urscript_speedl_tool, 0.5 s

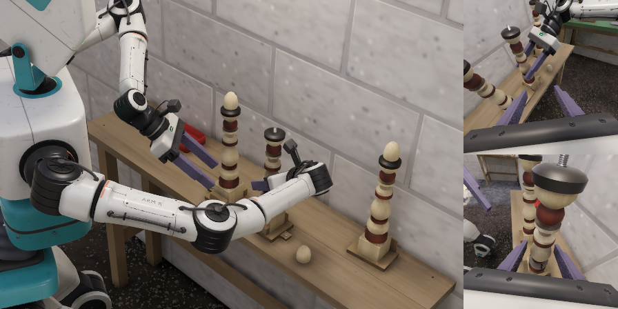R 119 1111 1410, -34 60 72, 91 0 42, 71. L -31 1045 1356, 71 70 -6, -8 0 -100, 72. Base. Camera 1256, 1 59 81, 100 -2 0

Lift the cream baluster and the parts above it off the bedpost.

speedl(in_tool([0.001, 0.000, 0.001, 0.00, 0.00, 0.00]), a=5) # right
rq_move(180) # right
speedl(in_tool([0.000, 0.000, 0.000, 0.00, 0.00, 0.00]), a=5) # left
rq_move(113) # left
set_base([0.000, 0.000, 0.000])
